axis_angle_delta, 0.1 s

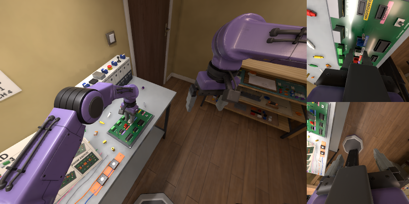R 382 -186 1241, 0 0 -100, 0 -100 0, 94. L 568 128 906, -19 13 -97, -56 -83 0, 29. Base. Camera 130 -4 1544, 68 -3 -74, -5 -100 0

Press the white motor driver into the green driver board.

right position: -0.1 0.0 0.0
left position: 0.0 0.0 0.1; rotation: 0.18 0.97 0.16 0.1; gripper: 2.9
base: 0.0 0.0 0.0
